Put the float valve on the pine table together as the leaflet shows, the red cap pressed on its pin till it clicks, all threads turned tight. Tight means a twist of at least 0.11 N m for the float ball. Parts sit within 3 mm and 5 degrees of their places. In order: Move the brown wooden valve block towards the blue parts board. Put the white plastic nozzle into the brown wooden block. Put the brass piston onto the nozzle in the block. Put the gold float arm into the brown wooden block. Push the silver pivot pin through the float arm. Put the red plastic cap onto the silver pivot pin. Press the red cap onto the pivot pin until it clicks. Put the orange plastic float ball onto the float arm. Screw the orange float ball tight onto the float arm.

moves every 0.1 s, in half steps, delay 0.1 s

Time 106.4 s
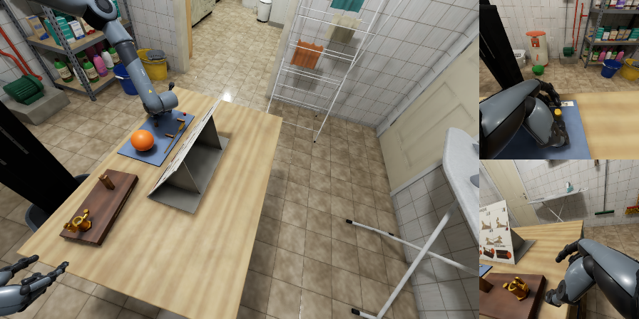C551 R404653273514564575596509474040t517507624i527585625m506544575r487540567e295594274 L428677459515582556599486494016t517477608i526431609m506456575r487460566e393571454

Lt500495500i500505500
Li500505500
Li500505500
Lt500498500i500505500
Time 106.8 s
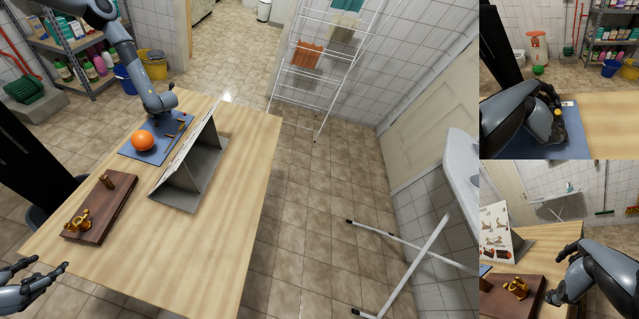C551 R404653273514564575596509474040t517507624i527585625m506544575r487540567e295594274 L428677459515582556599486494009t517472608i525437609m506456575r487460566e393571454

Li500505500
Lt500498500i500505500
Lt500497500i500505500
Lt500497500i500503500
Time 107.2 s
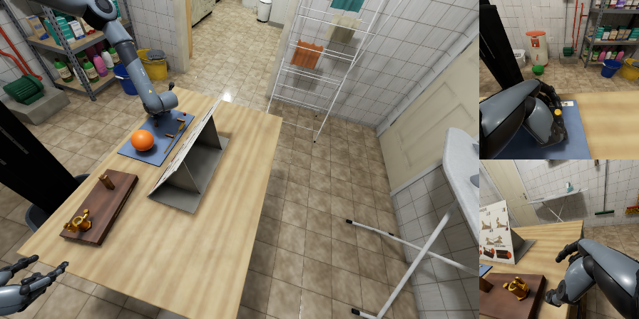C551 R404653273514564575596509474040t517507624i527585625m506544575r487540567e295594274 L428677459515582556599486494005t517470608i525442610m506456575r487460566e393571454

Lt500500499i500502498
Lt501497498i500504497m500500497r500500498
Lt501496497i500505496r500500497
Li500504498m500500497
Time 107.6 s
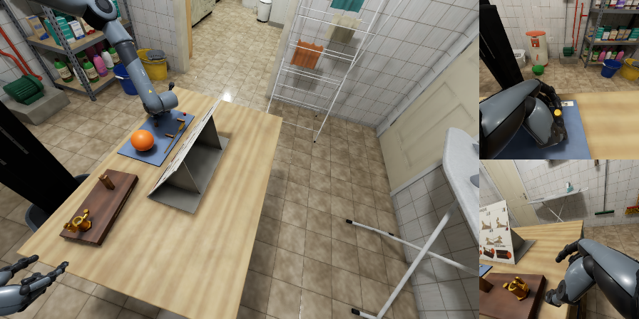C551 R404653273514564575596509474040t517507624i527585625m506544575r487540567e295594274 L428677459515582556599486494004t517470607i525443608m506456573r487460565e393571454

Lt501495498i500505498m500500497r500500497
Lm500500497r500500497
Lm500500497
Lm500500497r500500497
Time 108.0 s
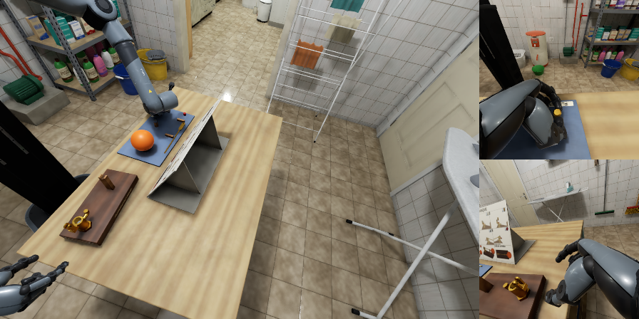C551 R404653273514564575596509474040t517507624i527585625m506544575r487540567e295594274 L428677459515582556599486494003t517469607i525443609m506456569r487460561e393571454

hold
L500494500m500500497r500499497
L500486500
L498480501m500500497r500499498
L497472497499498498500
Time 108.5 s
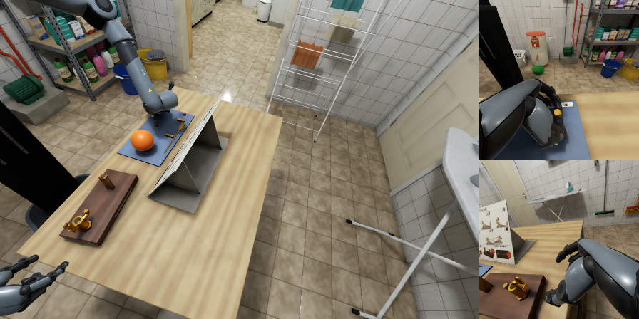C551 R404653273514564575596509474040t517507624i527585625m506544575r487540567e295594274 L428675459515582556599486494003t517469607i525443609m506456566r487459558e393569455

L497448487499494496500
L496428473500488490500t501495499m500499499r500499499
L491428451502480483500
L488436432502470475500
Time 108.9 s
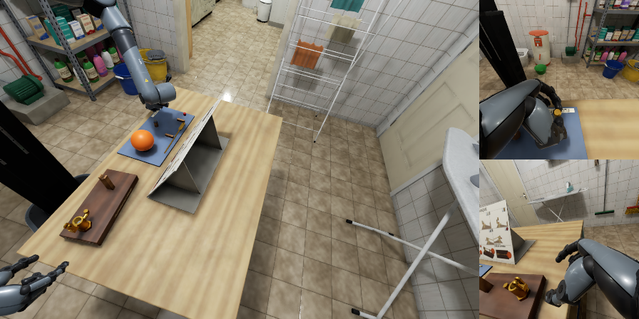C551 R404653273514564575596509474040t517507624i527585625m506544575r487540567e295594274 L427663455516581556598480500003t517469607i525443609m506456564r487458557e393558461

L488448422503464472500e505458509
L487458418500462472500
L488468416498462473500
L488472416498460473500
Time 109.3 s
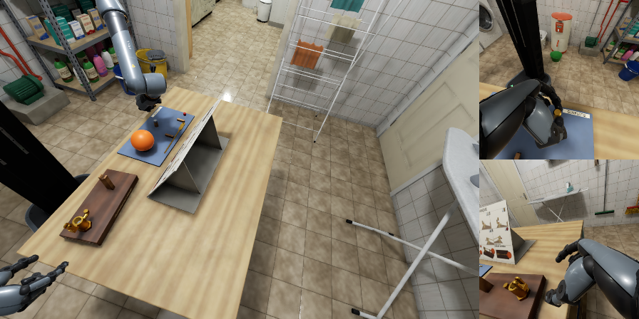C551 R404653273514564575596509474040t517507624i527585625m506544575r487540567e295594274 L424652437518577561588460525004t517469607i525443609m506455563r486458556e394551462

L488476416498458476500
L487478415497458477500
L489482414494456477500
L488484416493456479500
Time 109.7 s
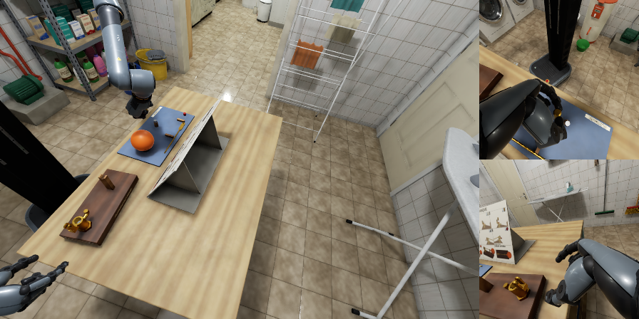C551 R404653273514564575596509474040t517507624i527585625m506544575r487540567e295594274 L421647419513575565567445550004t517469607i525443609m506455563r486458556e395552461

L488486416493456479500
L488486416492456481500
L488488416490456482500
L490490418490454485500
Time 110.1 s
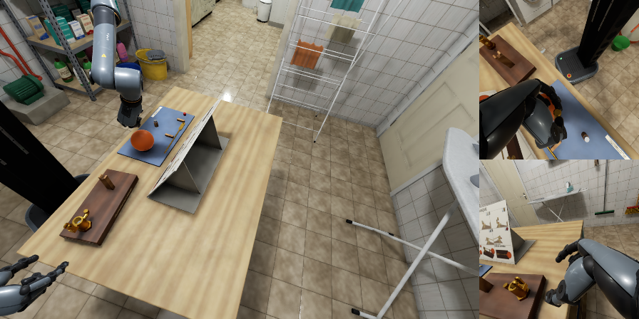C551 R404653273514564575596509474040t517507624i527585625m506544575r487540567e295594274 L419644400503577563537441571004t517469607i525443609m506455563r486458556e396556459

L490492418489454486500
L490492418487456487500
L490492418487454487500
L490492418485454489500
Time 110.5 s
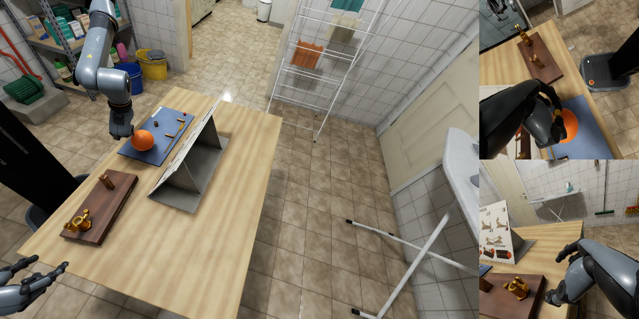C551 R404653273514564575596509474040t517507624i527585625m506544575r487540567e295594274 L416642382490583555504445583004t517469607i525443609m506455563r486458556e396563455

L488494419484454490500
L489496421484454493500
L488498422481456495500
L488500419481456495500
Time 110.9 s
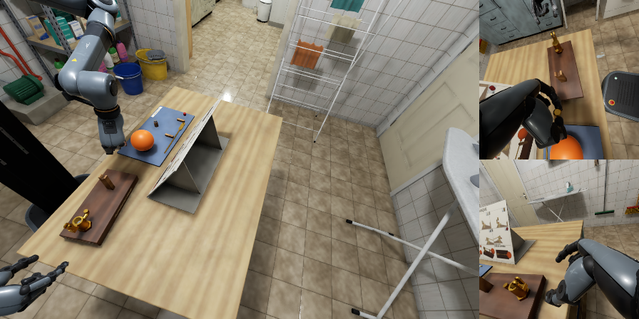C551 R404653273514564575596509474040t517507624i527585625m506544575r487540567e295594274 L413641363479589539471456585004t517469607i525443609m506455563r486458556e395572451

L487502421479454497500
L488502422477456498500
L488504422477458498500
L487504421476456499500
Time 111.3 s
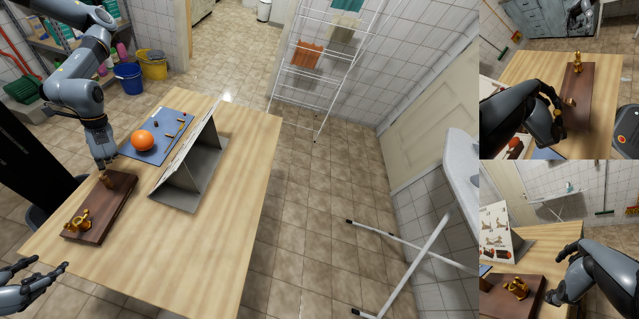C551 R404653273514564575596509474040t517507624i527585625m506544575r487540567e295594274 L410641345471594516443469576004t517469607i525443609m506455563r486458556e391584444

L486508423474458503500
L486510423474458503500
L486512423473460504500
L486514423471462506500
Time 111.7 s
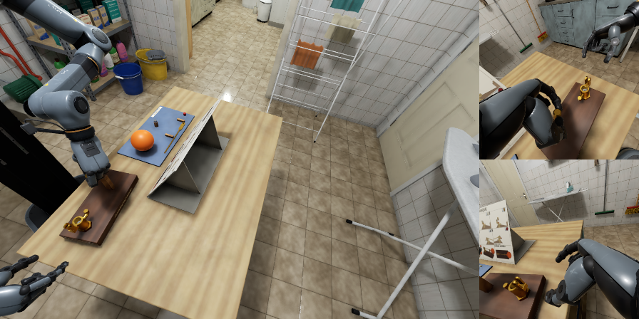C551 R404653273514564575596509474040t517507624i527585625m506544575r487540567e295594274 L408643327468594488421481559004t517469607i525443609m506455563r486458556e383596435

L487518431474464506500
L488518438477468506500
L488520448478474505500
L491520458483480504500
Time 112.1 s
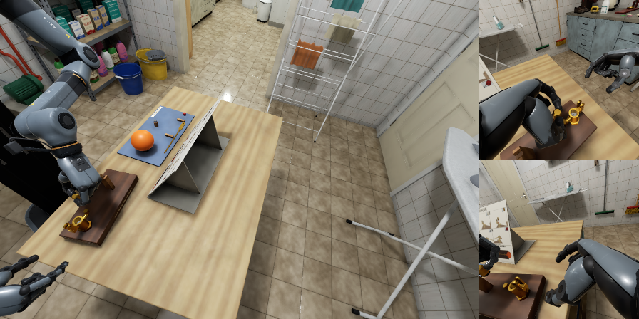C551 R404653273514564575596509474040t517507624i527585625m506544575r487540567e295594274 L405646311469587463410485540004t517469607i525443609m506455563r486458556e372605426

L495522468485484504500
L495522475488488502500
L497518487493492501500
L498514494
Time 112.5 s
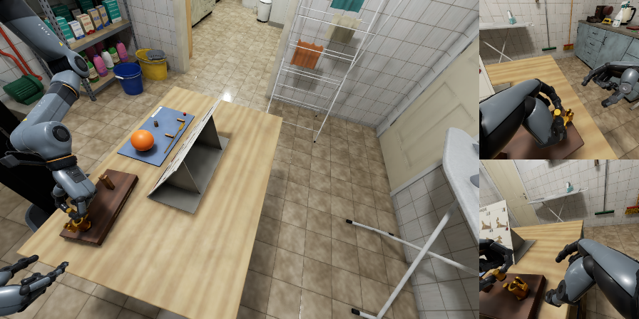C551 R404653273514564575596509474040t517507624i527585625m506544575r487540567e295594274 L404650304472583451406487532004t517469607i525443609m506455563r486458556e366608421

hold
hold
hold
hold
hold
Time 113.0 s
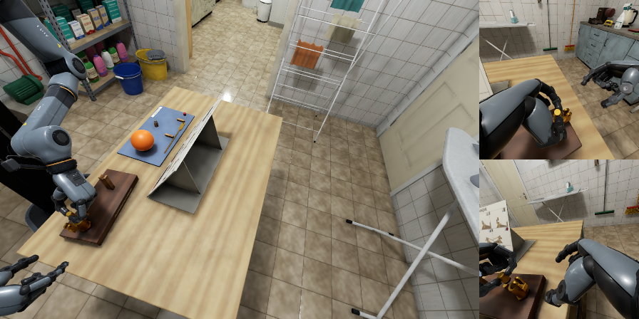C551 R404653273514564575596509474040t517507624i527585625m506544575r487540567e295594274 L404651303472582450406487531004t517469607i525443609m506455563r486458556e366608421

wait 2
L500502500
L500506500
L500510500498500501500
L502510499
L502510499500500503500
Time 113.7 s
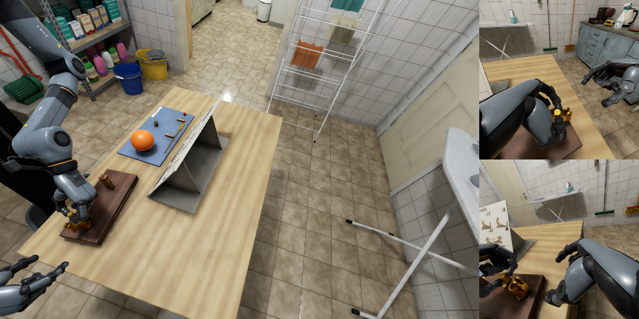C551 R404653273514564575596509474040t517507624i527585625m506544575r487540567e295594274 L404653303472582450406486531004t517469607i525443609m506455563r486458556e365608421

L499510498
L499510498
L500510500498500501500
L502508499
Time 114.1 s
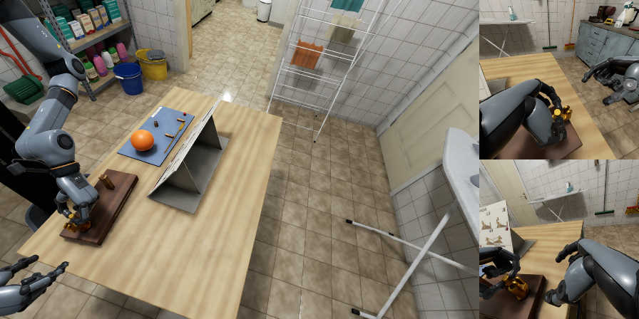C551 R404653273514564575596509474040t517507624i527585625m506544575r487540567e295594274 L404655303471581450406485531004t517469607i525443609m506455563r486458556e365608420

L500510500
L499510498
L500510500
L500508500e506498501
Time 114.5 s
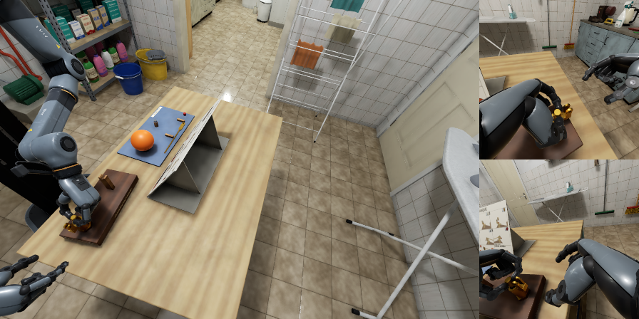C551 R404653273514564575596509474040t517507624i527585625m506544575r487540567e295594274 L404657302470581449406485531004t517469607i525443609m506455563r486458556e365609420

L500508500
L500510500
L500510500
L500508500
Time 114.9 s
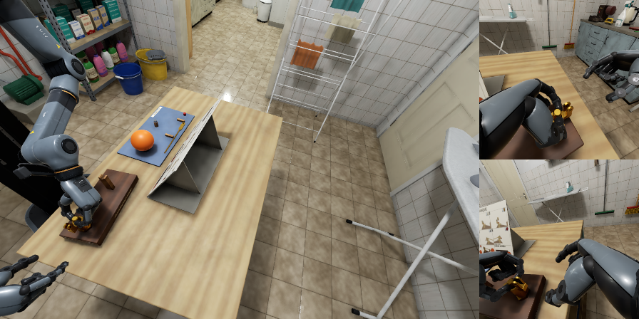C551 R404653273514564575596509474040t517507624i527585625m506544575r487540567e295594274 L404659302470581449406485531003t517469607i525443609m506455563r486458556e365608420

L500500500
L500498500
hold
hold
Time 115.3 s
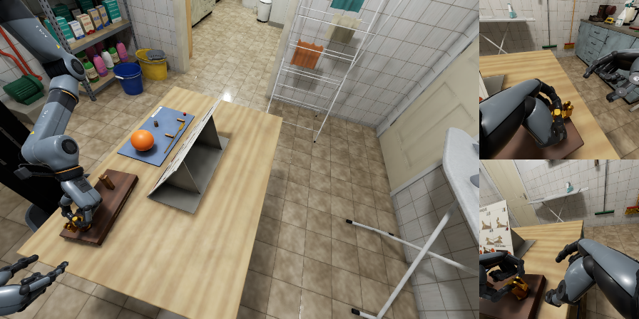C551 R404653273514564575596509474040t517507624i527585625m506544575r487540567e295594274 L404659302470581449406485531003t517469607i525443609m506455563r486458556e365608420

hold
hold
Lt501497499i500504498
Lt500499500i500501500
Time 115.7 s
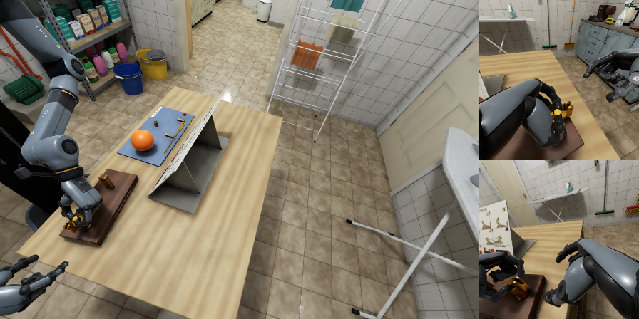C551 R404653273514564575596509474040t517507624i527585625m506544575r487540567e295594274 L404659302470581449406485531004t517469607i525443609m506455563r486458556e365608420

Lt500501500i500499500
Lt500502500i500498500
Lt500502500i500498500
Lt500503500i500498500
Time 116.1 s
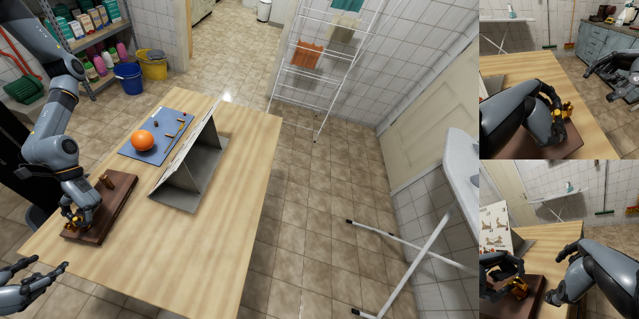C551 R404653273514564575596509474040t517507624i527585625m506544575r487540567e295594274 L404659302470581449406485531007t517471607i525441609m506455563r486458556e365608420

Lt500504500i500493500m500501503r500501502
Lm500501507r500501505
Lt501500500m500502507r500501505
Lm500501507r500501506
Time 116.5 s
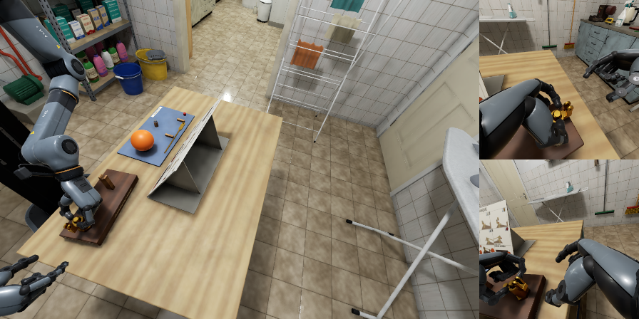C551 R404653273514564575596509474040t517507624i527585625m506544575r487540567e295594274 L404659302470581449406485531013t517475607i526435609m506457569r487459560e365608420

L500498500m500500505r500501505
L500490503r500501505
L501480504m500499502
L502472506
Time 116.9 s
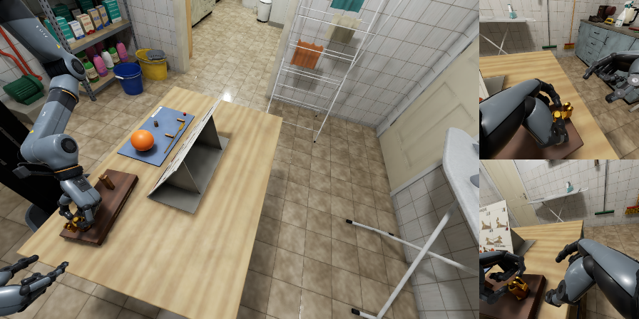C551 R404653273514564575596509474040t517507624i527585625m506544575r487540567e295594274 L404657303470581449406485531011t518473607i526434609m506457574r487460566e365608420

L506462513t500497501i500503500
L518452537504498499500t500498500i500502499
L527450561507496496500t499500500i500501500
L534460583512496495500t500501500i500501500e515478563
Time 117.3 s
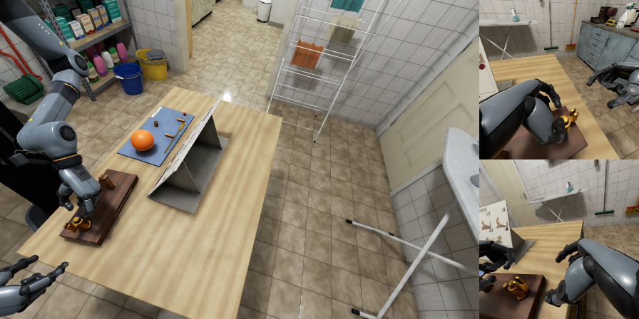C551 R404653273514564575596509474040t517507624i527585625m506544575r487540567e295594274 L408647310472583451405486529009t518471608i525436609m506456574r487460567e367606427

L537474596513496494500t500498499i500503499m500500499r500500499e514472571
L540484599515496493500t500498500i500501500m500500501r500499500
L540490599515494493500i500502499m500501500r500500499
L540492599515494493500t500501501i500499501m500500501r500500501
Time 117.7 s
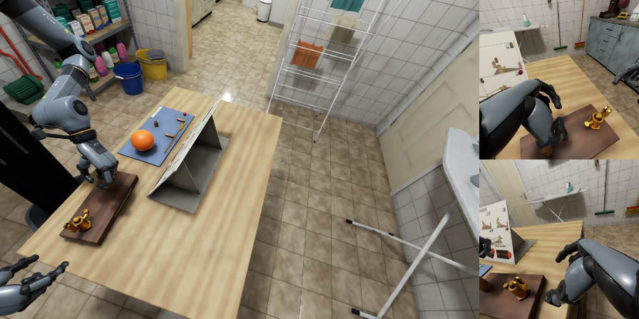C551 R404653273514564575596509474040t517507624i527585625m506544575r487540567e295594274 L416643332479589459404488524007t518470607i525438608m506456575r487459566e368600442

L540496599515496493500t500499500
L541500601515496493500e501458561
L541502601515494493500t500499500e500456560
L541506601515494493500e495458553
